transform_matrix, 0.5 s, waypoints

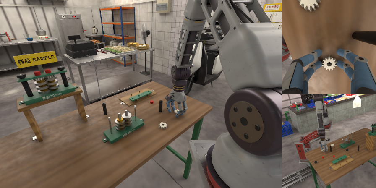R 333 -458 15, -1 0 -100, 60 -80 0, 38, tips 19 -25 147, 18 28 146, -18 29 147, -18 -28 147. Base. Camera 501 223 516, 5 -87 -49, -100 -5 -2
matrix: 0.796 0.605 -0.008 0.333 0.605 -0.796 -0.005 -0.458 -0.010 -0.001 -1.000 0.015; gripper: 0.038; thumb: 0.019 -0.025 0.147; index: 0.018 0.028 0.146; middle: -0.018 0.029 0.147; ring: -0.018 -0.028 0.147
base: 0.000 0.000 0.000

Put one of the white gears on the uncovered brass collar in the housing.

matrix: 0.796 0.605 -0.010 0.333 0.605 -0.796 -0.001 -0.458 -0.009 -0.005 -1.000 0.024; gripper: 0.026; thumb: 0.019 -0.025 0.146; index: 0.018 0.025 0.146; middle: -0.018 0.025 0.146; ring: -0.018 -0.024 0.146
